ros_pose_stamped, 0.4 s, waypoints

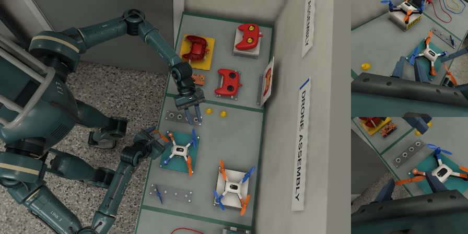R 455 28 72, 35 61 -71, 86 -51 -2, 81. L 578 106 103, 37 -64 -67, -87 -50 1, 26. Base. Camera 576 -263 1253, -6 31 -95, 98 18 -1
right_pose: {position: {x: 0.4549, y: 0.0279, z: 0.0716}, orientation: {x: -0.806, y: -0.455, z: -0.326, w: 0.193}}
right_gripper: {position: 0.0812}
left_pose: {position: {x: 0.5779, y: 0.1064, z: 0.1035}, orientation: {x: 0.793, y: -0.456, z: 0.349, w: 0.205}}
left_gripper: {position: 0.0262}
base: {forward: 0.0000, left: 0.0000, turn_left: 0.000}

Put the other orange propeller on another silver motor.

right_pose: {position: {x: 0.4716, y: 0.0375, z: 0.0693}, orientation: {x: -0.809, y: -0.456, z: -0.319, w: 0.190}}
right_gripper: {position: 0.0773}
left_pose: {position: {x: 0.5778, y: 0.1065, z: 0.1036}, orientation: {x: 0.792, y: -0.457, z: 0.350, w: 0.205}}
base: {forward: 0.0001, left: -0.0001, turn_left: 0.000}
